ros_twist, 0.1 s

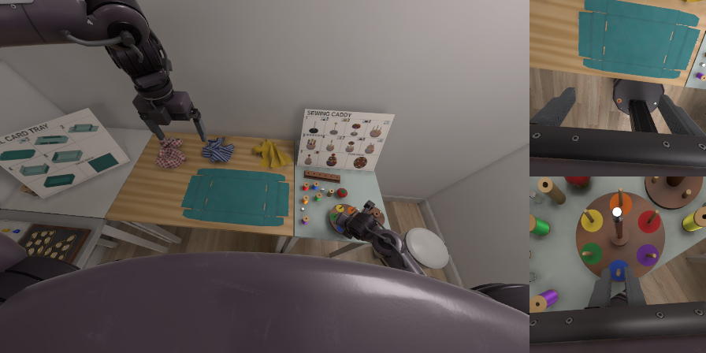R 346 -318 94, 29 -17 -94, -52 -85 0, 17. L 462 249 463, 0 0 -100, 0 -100 0, 110. Base. Camera 123 3 821, 52 3 -85, 5 -100 0

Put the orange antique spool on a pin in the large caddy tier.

right_twist: {linear: {x: 0.068, y: 0.059, z: 0.081}, angular: {x: 0.00, y: 0.00, z: 0.09}}
right_gripper: {position: 0.044}
left_twist: {linear: {x: 0.000, y: 0.000, z: 0.000}, angular: {x: 0.00, y: 0.00, z: 0.00}}
left_gripper: {position: 0.110}
cmd_vel: {linear: {x: 0.000, y: 0.000}, angular: {z: 0.00}}
